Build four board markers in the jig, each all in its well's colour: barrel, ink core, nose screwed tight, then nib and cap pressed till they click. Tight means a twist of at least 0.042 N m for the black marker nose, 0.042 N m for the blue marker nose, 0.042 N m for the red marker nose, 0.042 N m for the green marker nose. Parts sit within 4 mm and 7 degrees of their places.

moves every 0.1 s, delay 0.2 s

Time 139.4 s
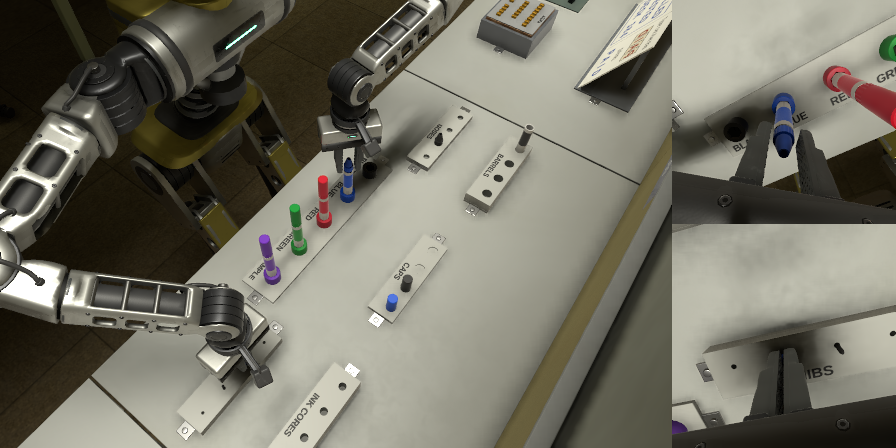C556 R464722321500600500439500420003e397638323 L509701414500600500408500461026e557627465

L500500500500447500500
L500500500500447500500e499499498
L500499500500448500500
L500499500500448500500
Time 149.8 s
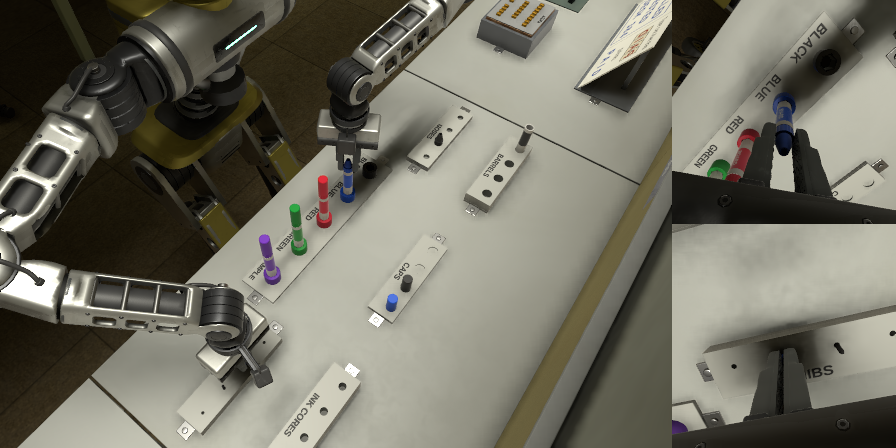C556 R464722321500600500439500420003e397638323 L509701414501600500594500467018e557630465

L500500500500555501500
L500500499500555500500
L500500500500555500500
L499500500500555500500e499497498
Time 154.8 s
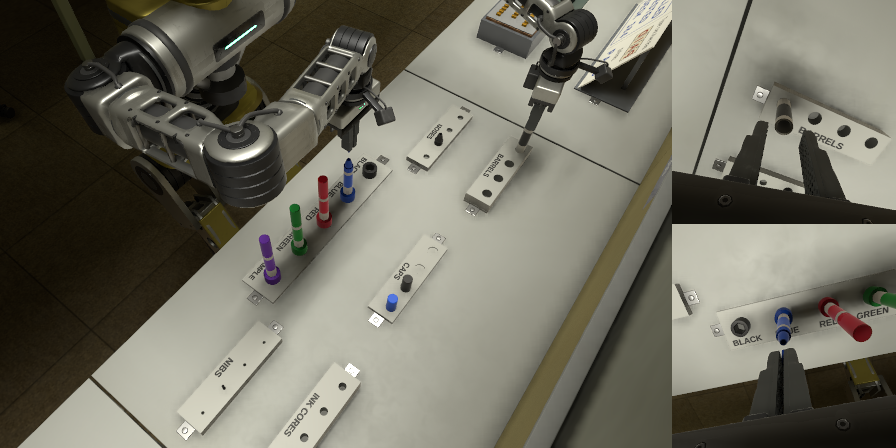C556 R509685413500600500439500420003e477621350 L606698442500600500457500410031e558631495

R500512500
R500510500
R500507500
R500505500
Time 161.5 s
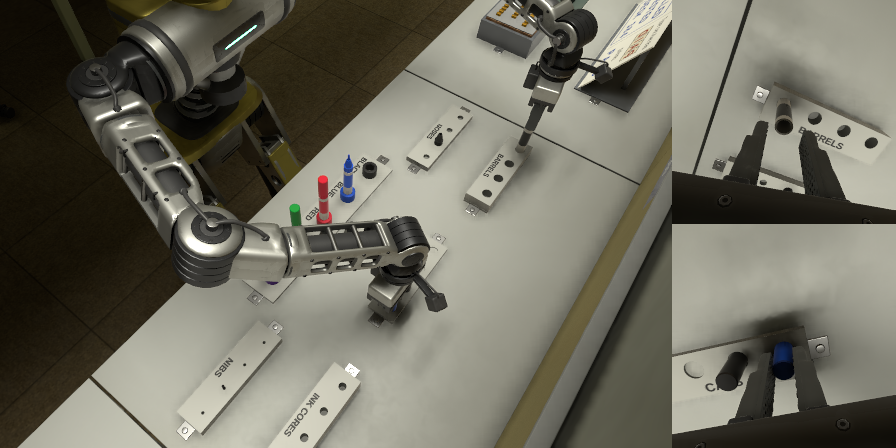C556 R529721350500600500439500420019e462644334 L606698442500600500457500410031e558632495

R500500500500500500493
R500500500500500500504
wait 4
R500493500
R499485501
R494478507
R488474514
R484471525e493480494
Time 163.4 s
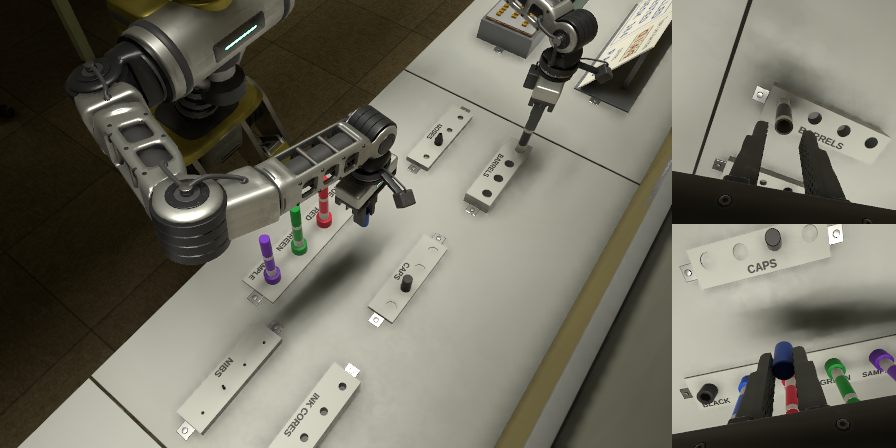C556 R515692385500600500439500420019e463626335 L606698442500600500457500410031e558632495

R492483549
R494487544
R494492537
R496497526
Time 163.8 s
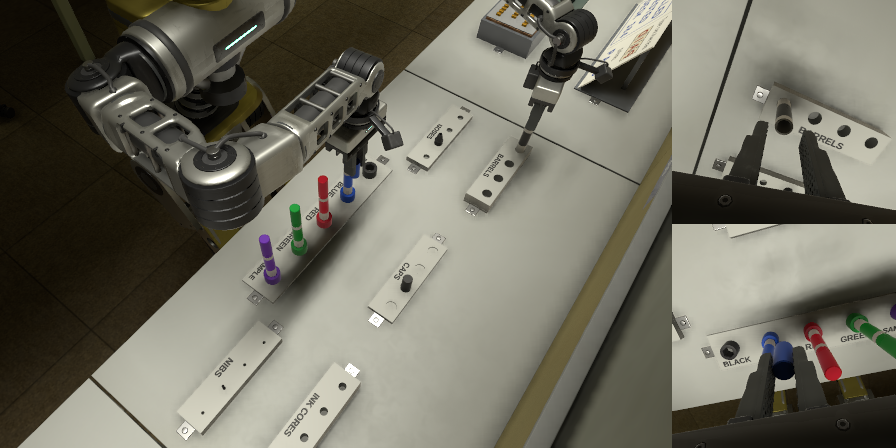C556 R511684405500600500440500420019e472621345 L606698442500600500457500410031e558632495

R497501517
hold
R499501502
R500500500
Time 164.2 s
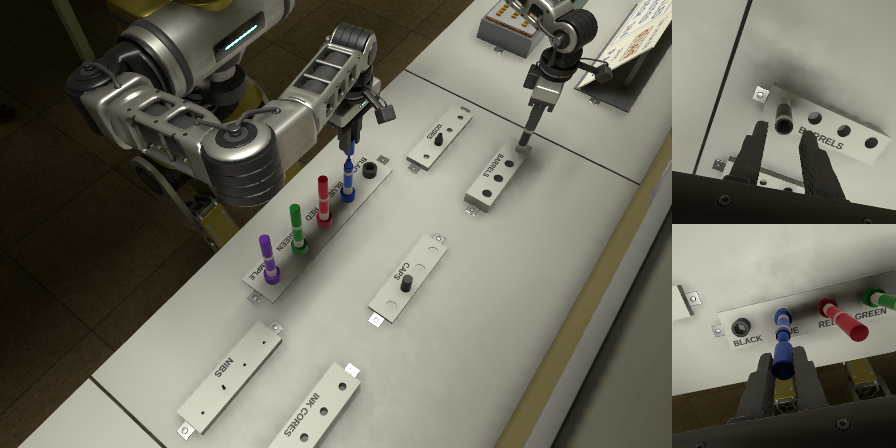C556 R509684414500600500440500420019e476620350 L606698442500600500457500410031e558632495

hold
R500501500 L500501500
R500505500 L500506500
R500510500 L500511500
R501515500e502504501 L500514500e501502498
R500517500 L500516500
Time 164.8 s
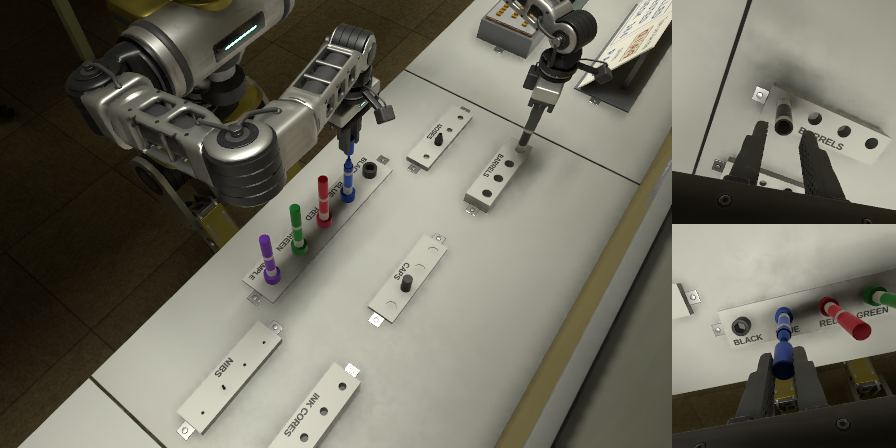C556 R509685414500600500440500420019e477622350 L606700442500600500457500410031e559633495

R500516500 L500514500
R500514500 L500512500
R500511500 L500508500
R500509500 L500505500500500500484
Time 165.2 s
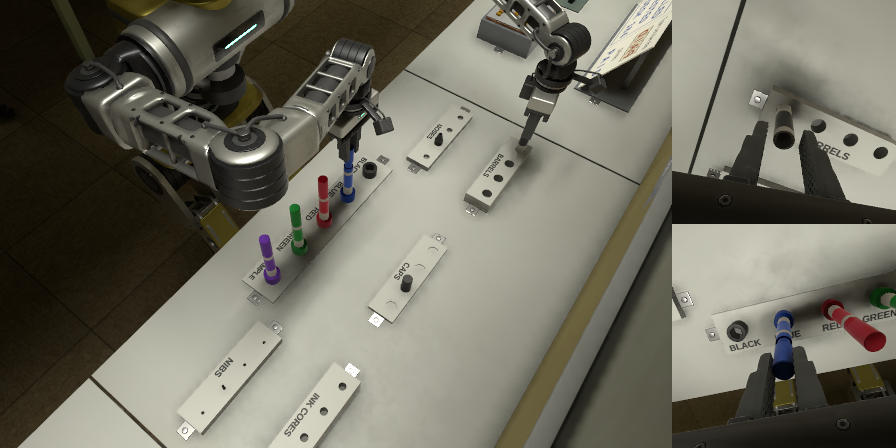C556 R509692414500600500439500420019e478624350 L606706442500600500457500410031e559634494

R500508500
R500509500
hold
hold
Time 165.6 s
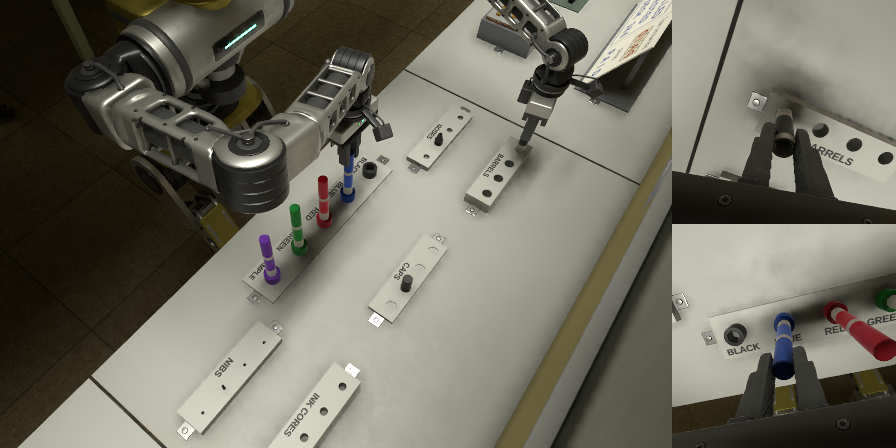C556 R509695414500600500439500420019e478625350 L606708442500600500457500410019e559635494

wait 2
R500504500
R499500500500500500515
hold
R500499500
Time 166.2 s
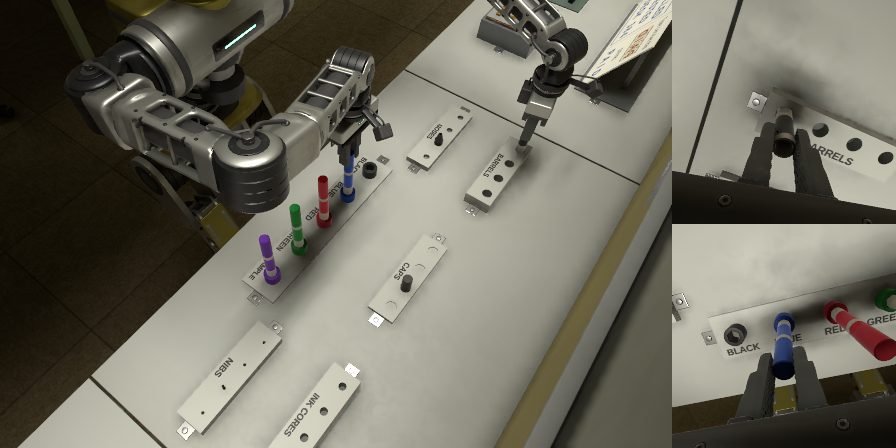C556 R509695414500600500440500420034e478625350 L606708442500600500457500410019e559635494

hold
R501498500 L500499500
R501495500 L500495500
R500490500 L500489500
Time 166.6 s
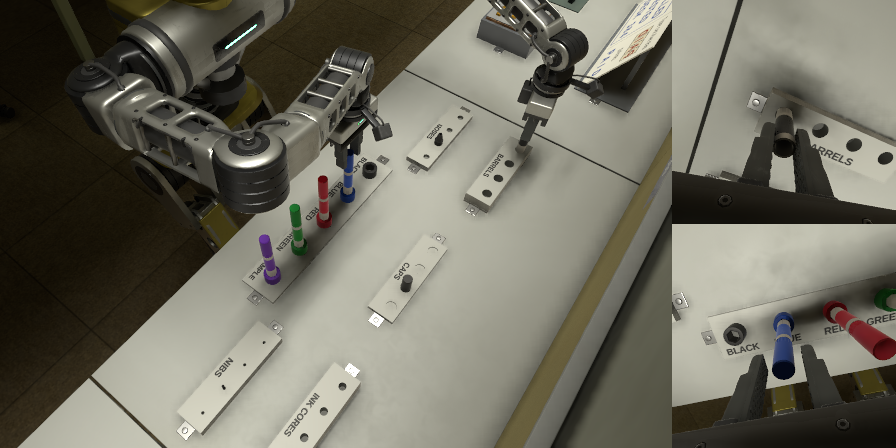C556 R509694414500600500440500420034e478625350 L606708442500600500457500410019e559635494

R499484500 L500481500
R499481498 L498477500
R498484490 L490480499
R496490479500501500491 L480486497
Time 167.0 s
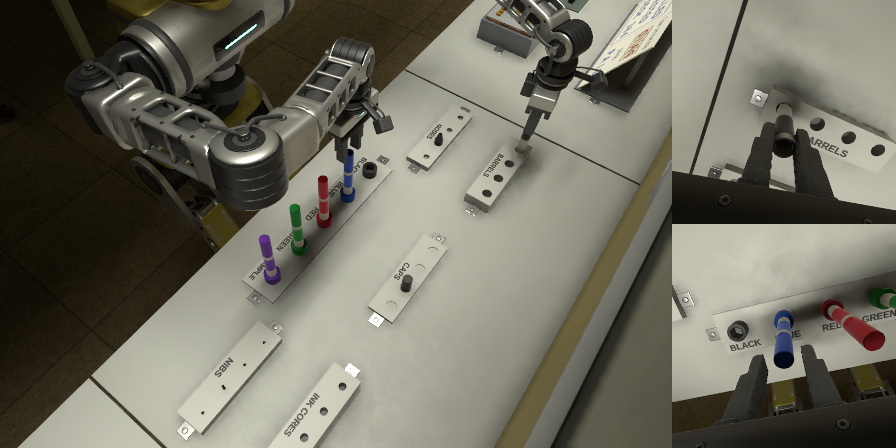C556 R509688413500600500440500420034e477622350 L606700442500600500457500410019e558632495

R493496465500503500500 L466492495
R490500454500504500500 L455496494
R489503449500504501500 L449498494
R489505448500504501500 L447500494e496495513
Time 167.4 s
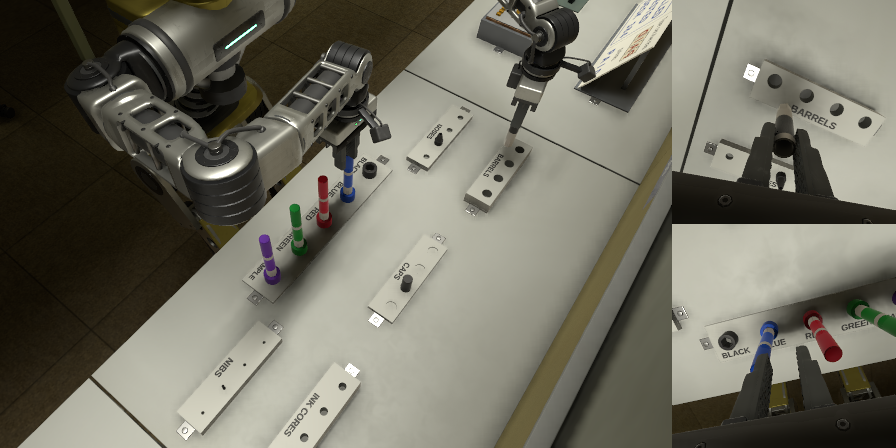C556 R507685399500600500437500423025e467621339 L592696440501600500457500410019e557629502

R489506447500504500500 L447501493e497495508
R488507447500503500500e459504478 L447501493
R488507447499503500500e460503482 L447502493
R489506447499504500500 L448502493
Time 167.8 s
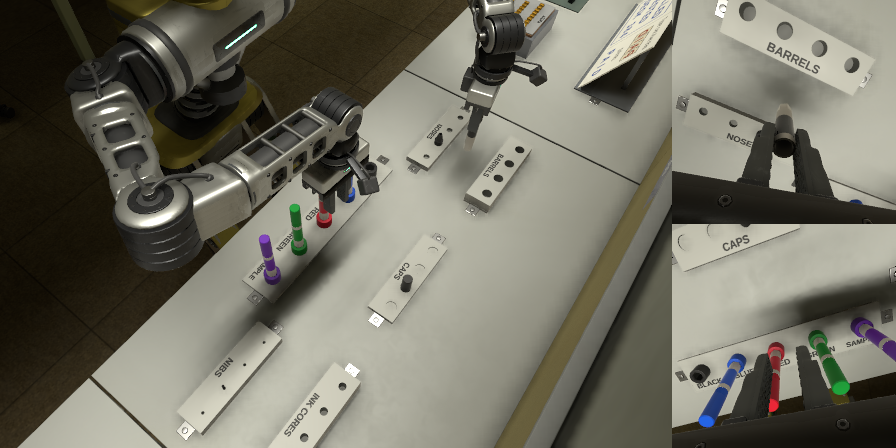C556 R502688376500600501433501426025e449624327 L569696437501600500457500410019e555627506

R489506447500504500500 L448502493
R489507447500504500500 L447502493
R489507447499504500500 L447503493
R489507447499504500500 L449503494
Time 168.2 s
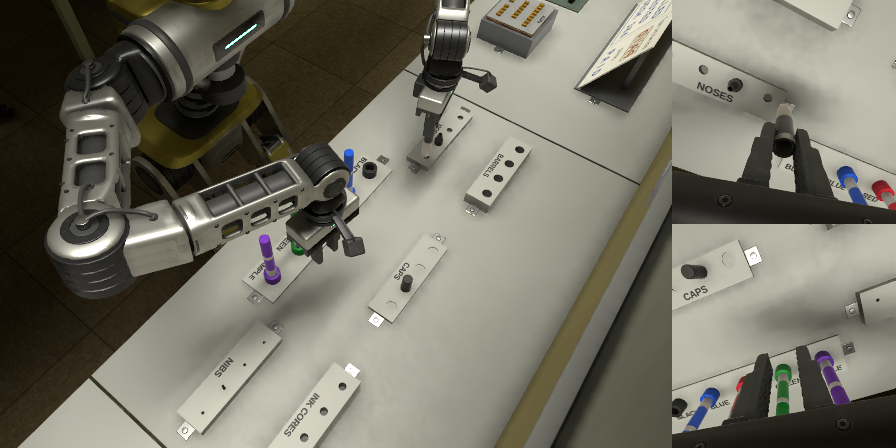C556 R497691352500600501428501430025e433627321 L546697433501600500457500410019e556627503

R489507447500504500500 L455503495
R488507447500504501500e481503499 L462503495e504497476
R489507448499504501500e485501500 L473504496e502497478
R490507448499504500500 L484505498
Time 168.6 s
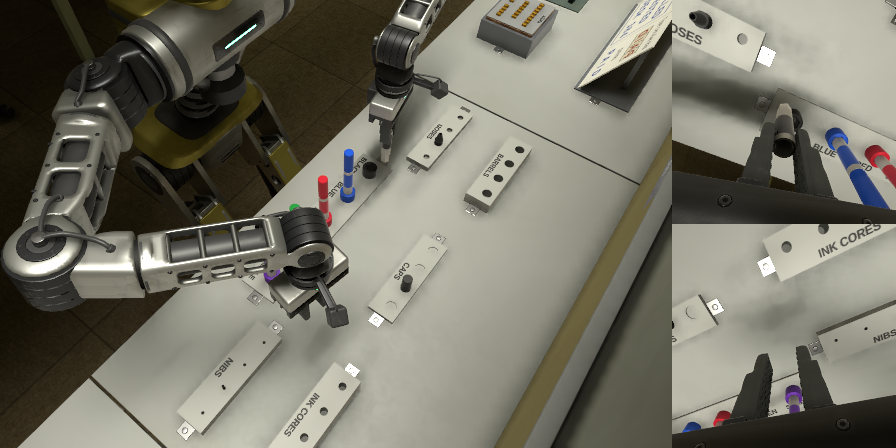C556 R493694329500600501424500435025e422630320 L526698431500600500457500410019e558626493

R489508447500504500500 L493503499
R489507447500504500500 L498501500
R489507448499504500500
R489508449499504500500
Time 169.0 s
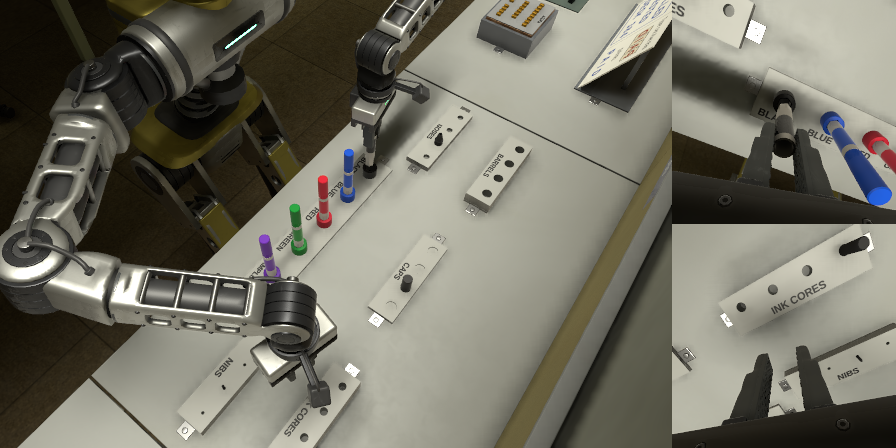C556 R488697305500600501420500440025e419632320 L521699430500600500457500410019e559626489

R491508454499504500500 L500500500
R493507462499504499500
R495506473
R497506483499502500500
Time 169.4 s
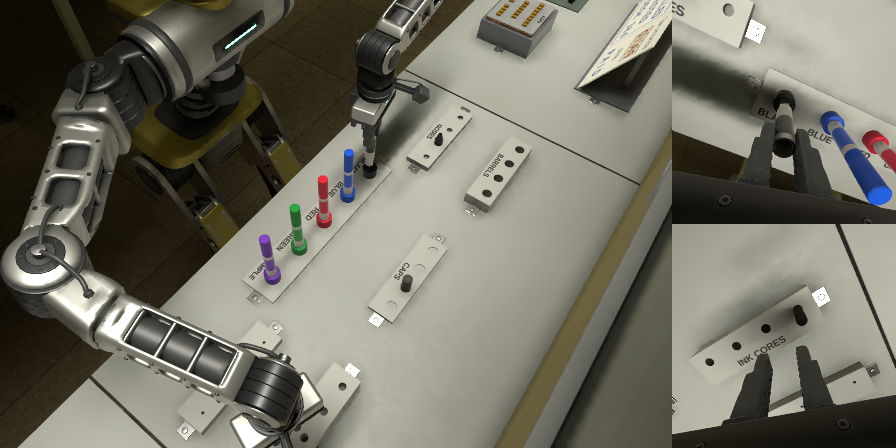C556 R484701285500600501417500445025e422634320 L521700430500600500457500410019e559626489

R499504492
R500501498
R500499500500500500500
hold
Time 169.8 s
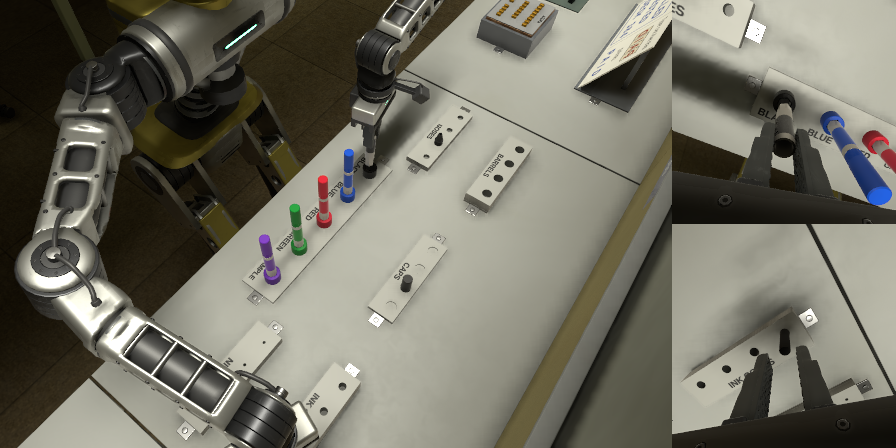C556 R483702281500600500416500446025e424635320 L521700430500600500457500410019e559626489

hold
R500506500 L501504500
R499512500 L502507499
R499514500 L502509499
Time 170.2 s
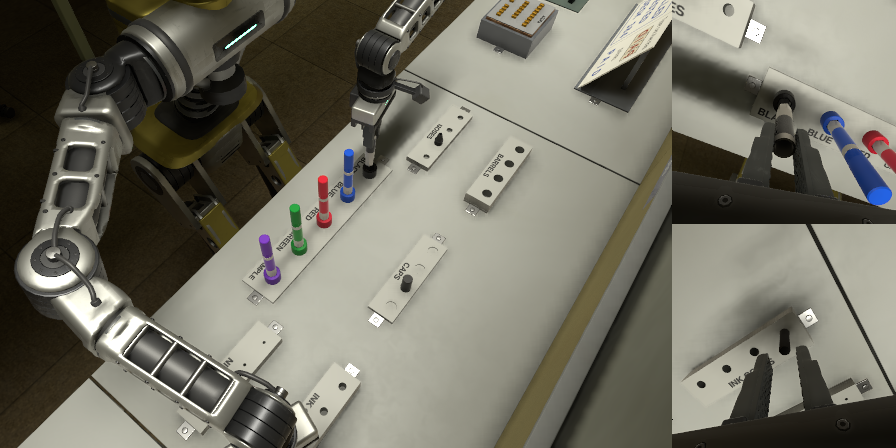C556 R483703281500600500416500446025e424636320 L521700430500600500457500410019e559627489

R500512500 L501510499
R500508500 L500513500
R501504500500500500484 L500514500
L500511500
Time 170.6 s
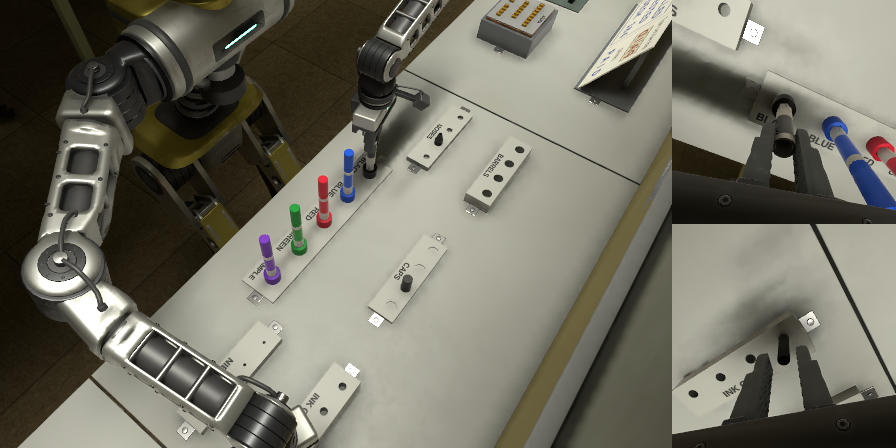C556 R483708280500600500416500446025e424638320 L522705430500600500457500410019e559629488

L500506500
L500503500
hold
hold
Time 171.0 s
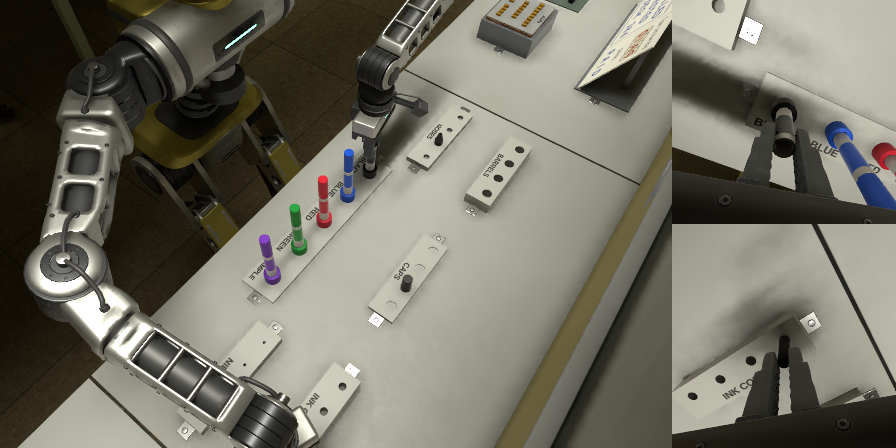C556 R483708281500600500416500446011e425638320 L522708430500600500457500410019e559631487

hold
hold
L500500500
hold
hold
hold
L500500500500500500514
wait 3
R500498500 L500498500
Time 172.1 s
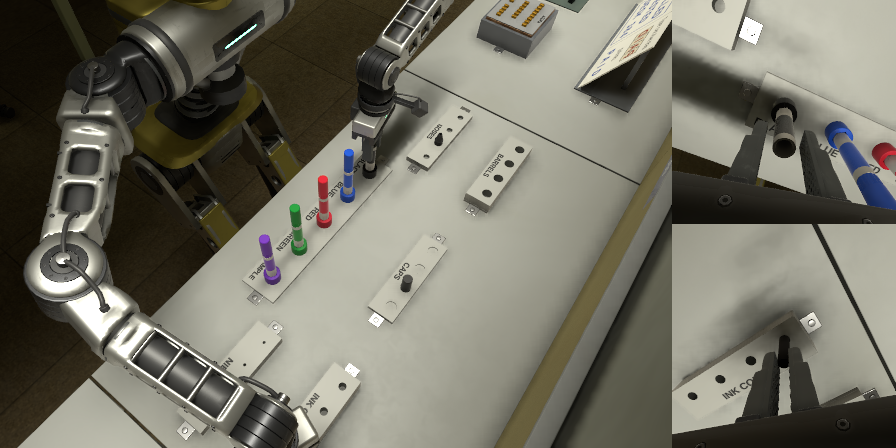C556 R483708281500600500416500446011e425638320 L522708430500600500457500410033e559631487

R499493500 L500495500
R500486500 L500489500
R500478500 L500482500
R501476504 L503480502
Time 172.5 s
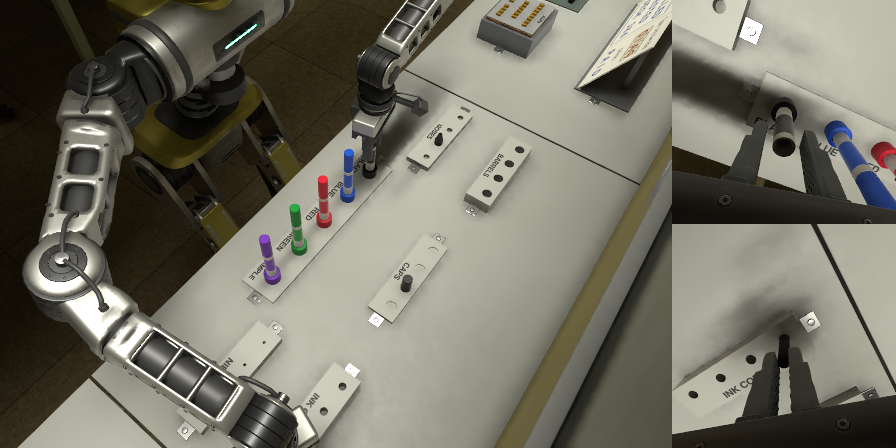C556 R483706281500600500416500446011e424637320 L522706430500600500457500410033e559630488

R503480512500499500500 L510485505500501500500
R507485524500498500500 L520493511500502500500
R511488536500498500500 L532502517500504500500
R513490545500497500500 L541509522500505500500
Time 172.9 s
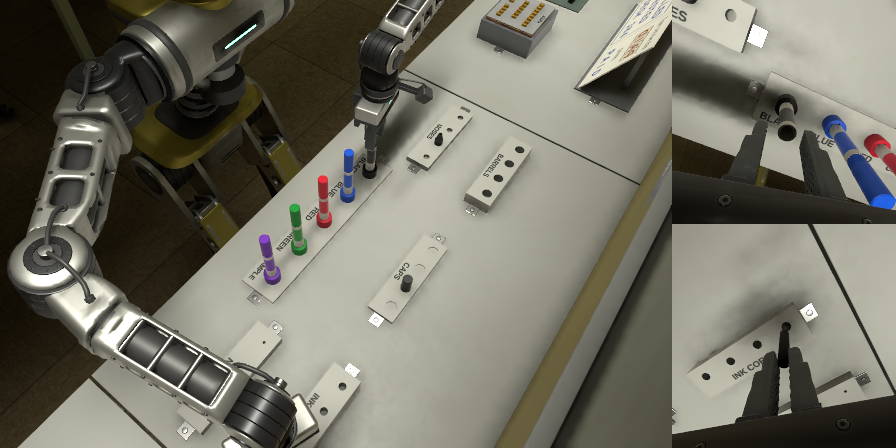C556 R484697284500600500416500445011e421633320 L525699431500600500456500410033e558627495

R514491549500497500500 L544512524500506500500
R513492550501497500500 L545514524500506500500e489505534
R513493550501496500500 L545515524500506499500
R514494551501496500500 L543515523500506499500
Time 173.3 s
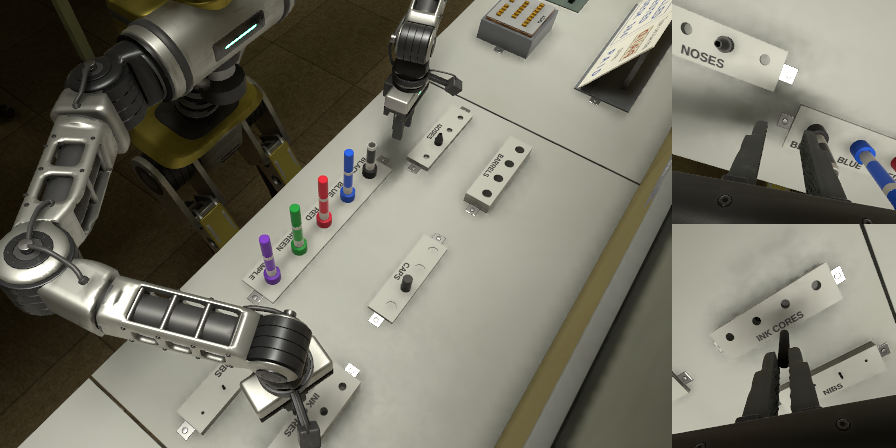C556 R489693304500600499419500442011e419631320 L542703441500600500449499414033e554630512

R515494551501497500500 L538514520501505500500
R515493550500497500500 L530512516501505500500
R514493550500497500500e522492503 L520510510500504499500
R514494551501497500500 L511508506e498502503
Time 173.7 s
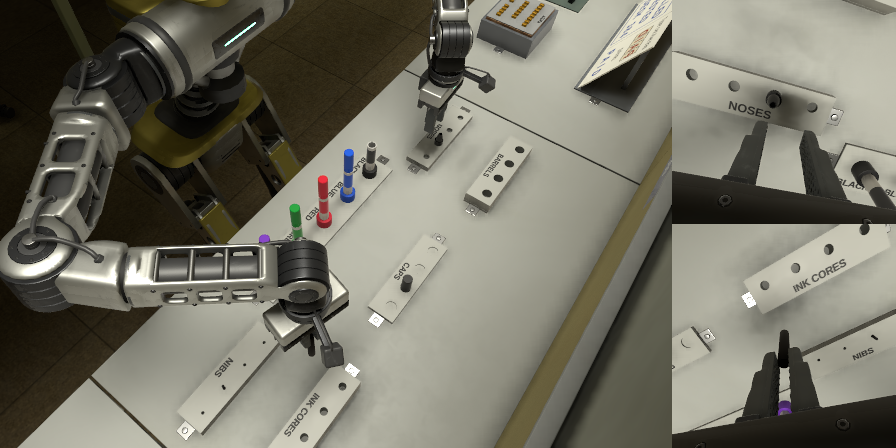C556 R495690327500600500422500438011e425629320 L560709451499600500442500418033e550633519

R514494551501496500500 L504503502500501500500
R514494550501496500500
R514494550500497500500
R514494550500497500500 L500500500
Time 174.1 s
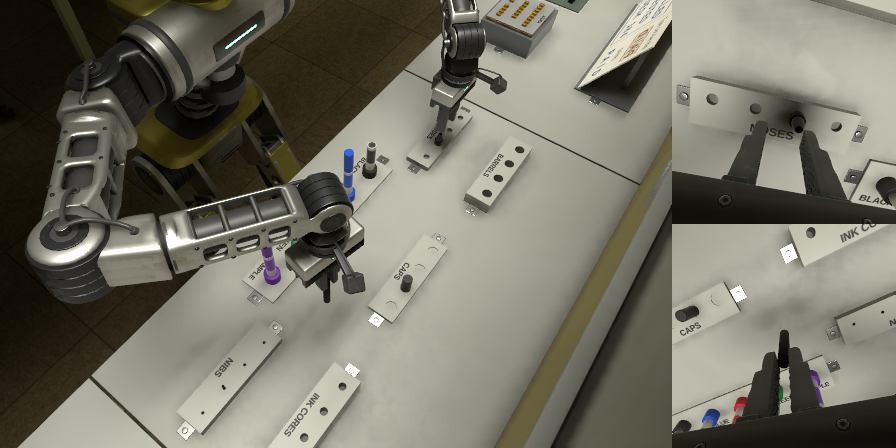C556 R501687349500600500425500433011e436626322 L564712453500600500439500420033e550633520

R514494550501496500500
R514494551501496500500
R514494551500497500500e538490521
R514494550500497500500
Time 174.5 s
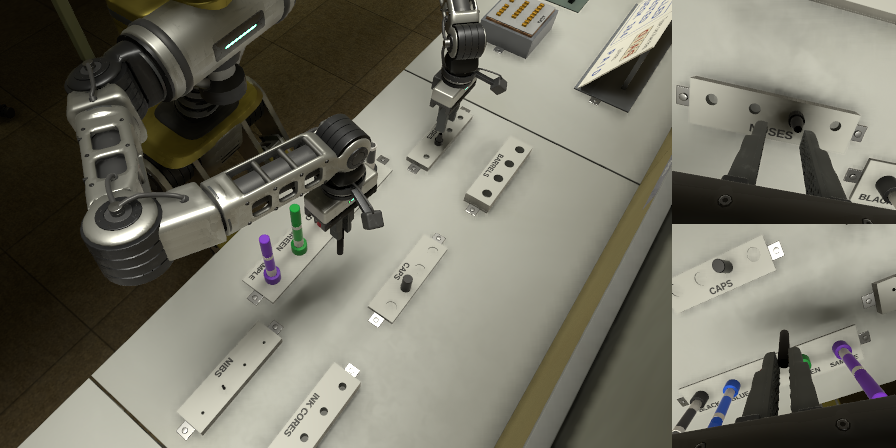C556 R507684371500600500429500430011e452624328 L564712453500600500439500420033e550633520

R514495550501497500500
R515495550501497500500
R514494550500496500500
R514494550500496499500
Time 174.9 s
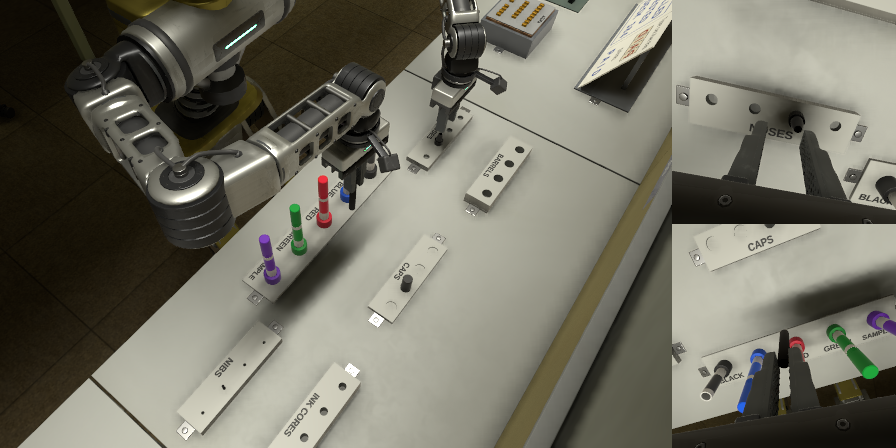C556 R513682394499600500432500426011e468621341 L564712453500600500439500420033e550633520

R514495550500497499500
R513496548501497500500
R512497542501497500500
R509498533500497500500
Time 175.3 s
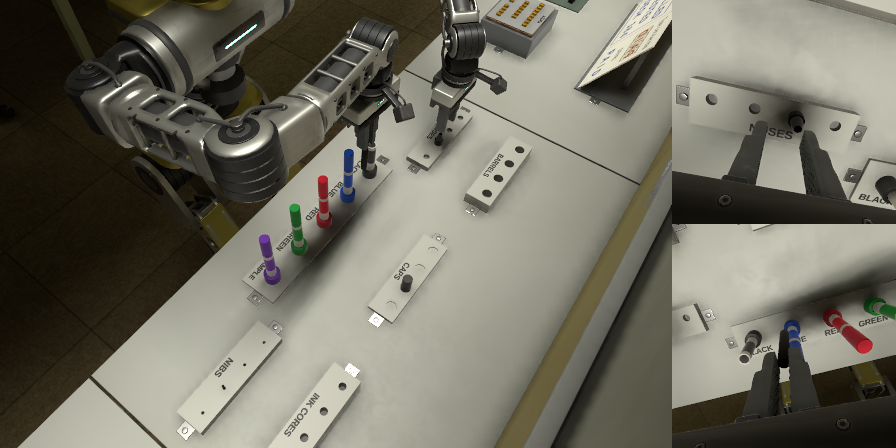C556 R518679416500600500436499423011e481620357 L564712453500600500439500420033e550633520

R506500523500497499500
R504502514
hold
hold
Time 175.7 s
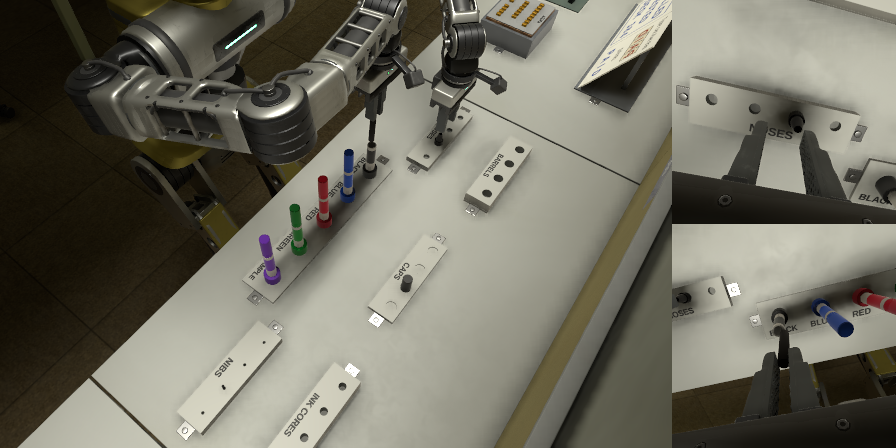C556 R522679429500600500440500420011e486620367 L564712453500600500439500420033e550633520

hold
R500500500
R500501500
R500505500
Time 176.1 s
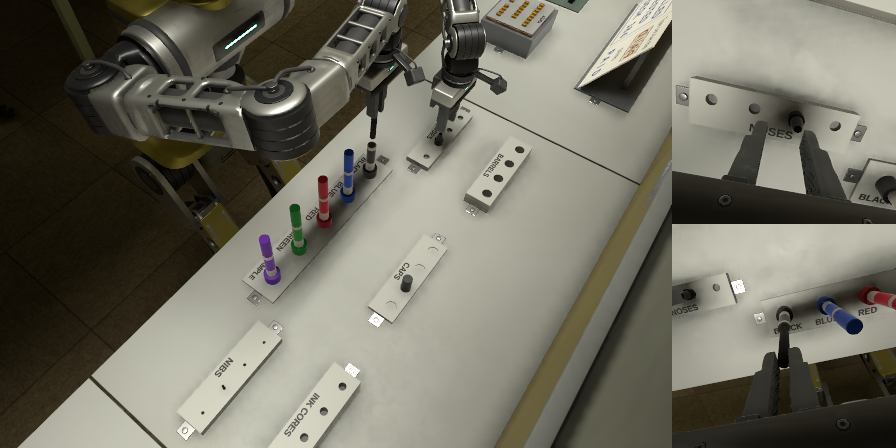C556 R522679430500600500440500420011e486620367 L564712453500600500439500420033e550633520

R500509499
R500511500
R500511500
R500511500
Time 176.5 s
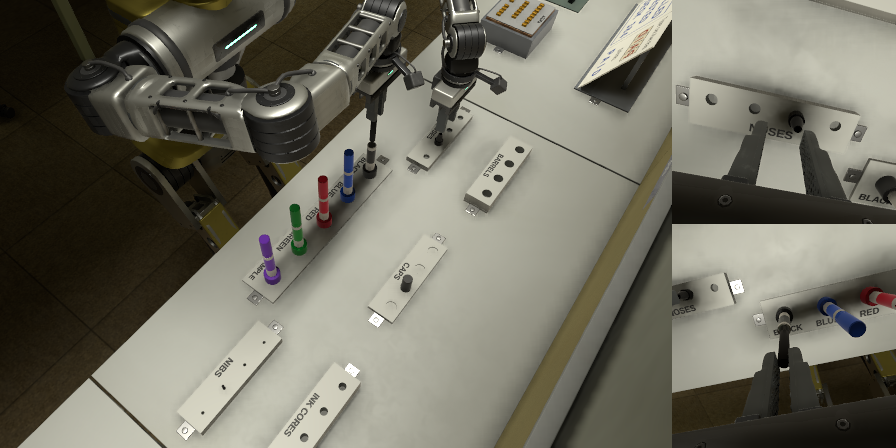C556 R522683430500600500440500420011e487622367 L564712453500600500439500420033e550633520

R500513500
R500518500
R500522500
R500525499
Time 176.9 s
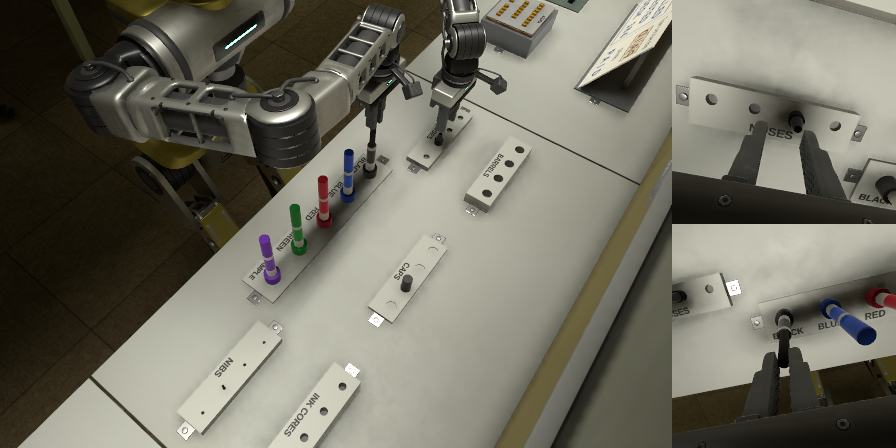C556 R522689430500600500440500420011e487625367 L564712453500600500440500420033e550633520

R500524499
R500520500
R500515500
R500510500
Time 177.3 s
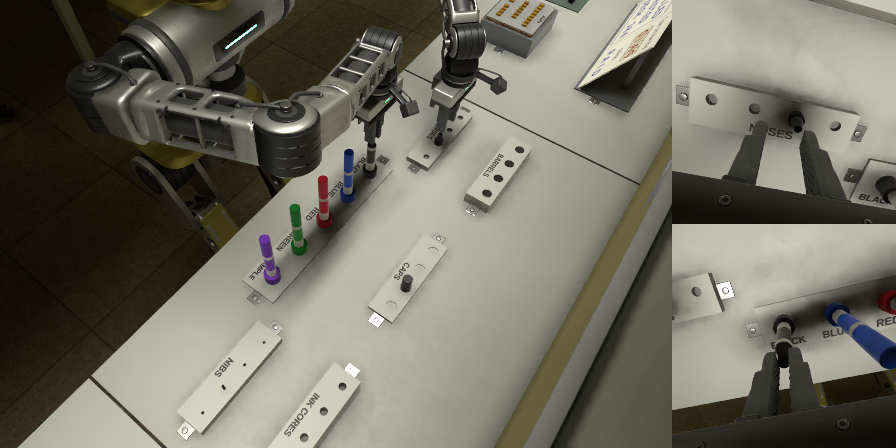C556 R522699430500600500440500420011e488630367 L564712453500600500439500420033e550633520

R501505500
hold
hold
R499500500500500500514
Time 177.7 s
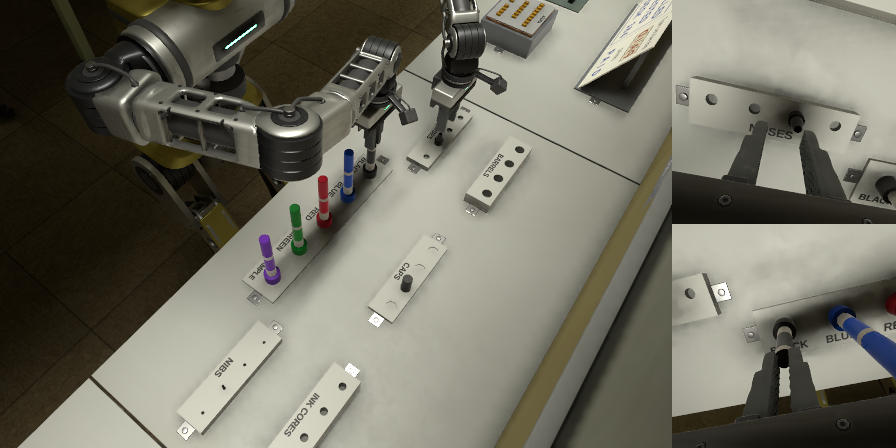C556 R522702430500600500440500420011e488632368 L564712453500600500439500420033e550633520

hold
hold
hold
hold
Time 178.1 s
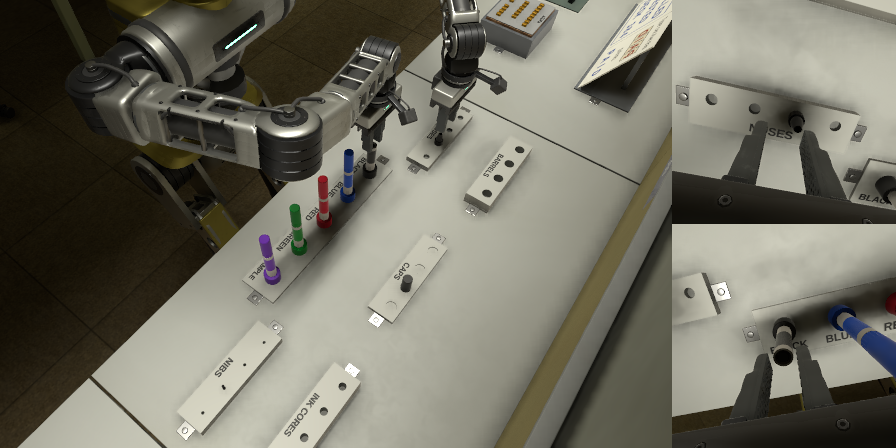C556 R522702430500600500440500420025e488632368 L564712453500600500439500420033e550633520

R500493500 L500500499500497500500
R500485499 L499500499500494500500
R501484492e496488493 L498500498500489500500
R501488482 L498500498500484500500
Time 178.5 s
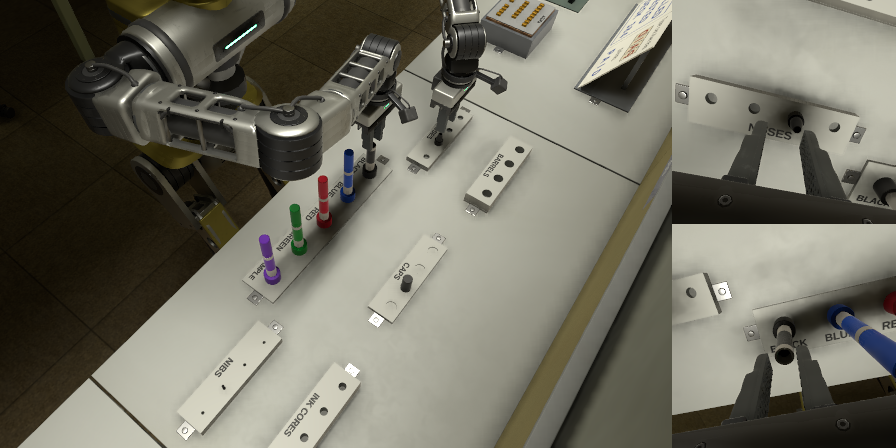C556 R522699429500600500440500420025e488630367 L564712453500600500443500418033e550633520

R498492469 L498500497500482500500
R494495458500500501491 L497499496500481500500
R489498452 L497499496500481499500
R486500451500500500500 L497500497500481500500
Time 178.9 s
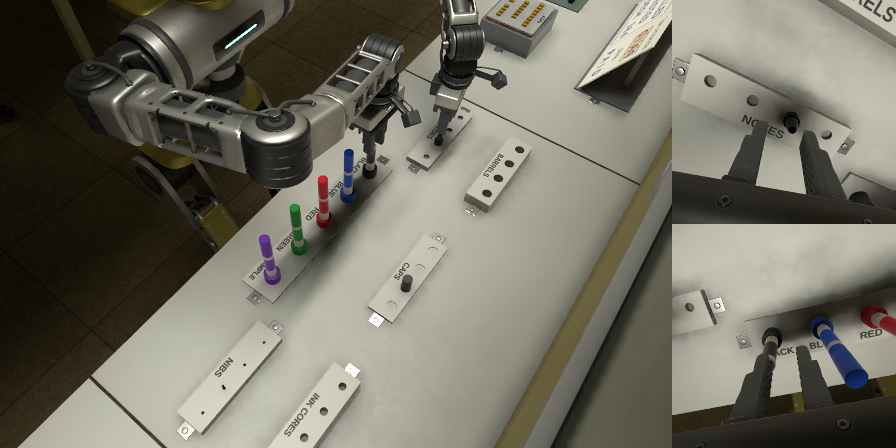C556 R521695417500600500440500420025e483627357 L563712452500600500467500406033e550633519

R483502452 L498500498500481500500
R480503453 L499500498500482500500
R477504454 L499501498500485500500
R476505454 L499501499500490500500
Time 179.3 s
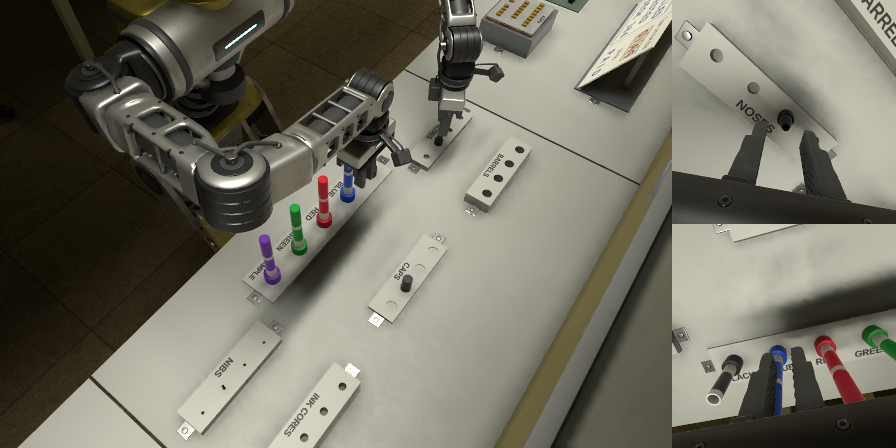C556 R514695395500600501440501420016e469626340 L562712450500600500495500400033e551634518

R475505455e460499474 L500500500500495500500
R474506457e458498477 L500500500
R473506457
R471507457
